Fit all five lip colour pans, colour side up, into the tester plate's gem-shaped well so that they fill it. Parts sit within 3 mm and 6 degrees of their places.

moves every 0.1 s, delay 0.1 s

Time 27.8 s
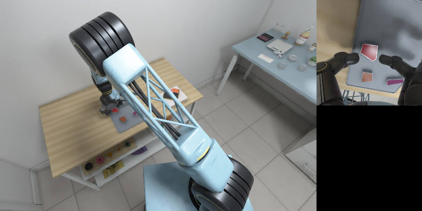C555 R424715393500600500570500572042t500466658i530624657m500532660r470624657e466557332

R501507500
R501504500501500501500
hold
R500499500
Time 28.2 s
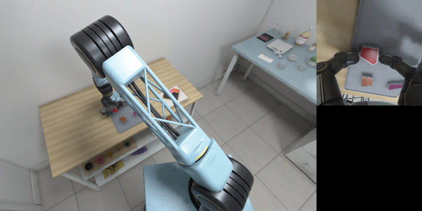C555 R424718393500600500570500572042t500466658i530624657m500532660r470624657e465559333

hold
hold
hold
Rt500505500m500497500
Rt500506500m500495500
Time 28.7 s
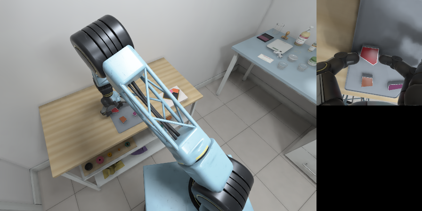C555 R424718393499600501570500572042t500466658i530624657m500532660r470624657e466559333

hold
Rt500504500m500495500
Rt500499499m500498499r500499501
Rt500500499i500496504m500497499r500496504
R501495500t500501499i500494505m500496499r500494505
R501486500i500494505m500497499r500492506
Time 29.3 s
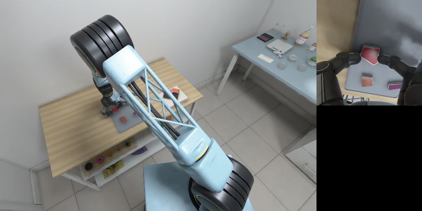C555 R424718393499600501570500572035t500470658i530624658m500528660r470623658e466559333

R506477502500499500500t500502499i500495504m500497499r500492506
R515473505499496500500i500495504r500494505
R525477509499491500500i500495503r500495504
R532487512500485500500
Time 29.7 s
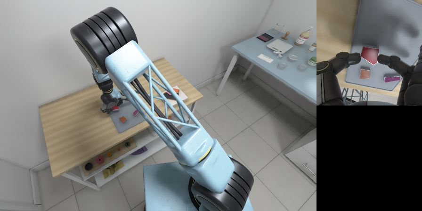C555 R427710394499600500568500573035t500470658i530617664m500528660r470614665e470553331

R535496512500478500500i500497502
R537499513499473499500
R539499514499469499500
R540500514499467500500
